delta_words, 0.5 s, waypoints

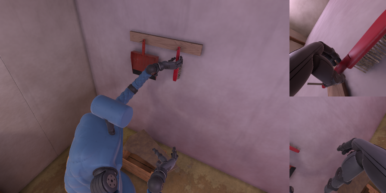R 100 846 564, -21 17 96, 95 27 17, 96, tips 17 -13 122, 29 106 123, 6 107 125, -18 107 121. L 236 602 1173, 58 -23 78, -80 -1 60, 34, tips 17 -21 123, 26 -72 125, 6 -72 124, -15 -72 121. Camera 1780, -1 63 78, 100 1 0

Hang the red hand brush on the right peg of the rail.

R tipaway 0 L left 43 down 15 near 69 open 39t500521500i502479500m500478500r498479500
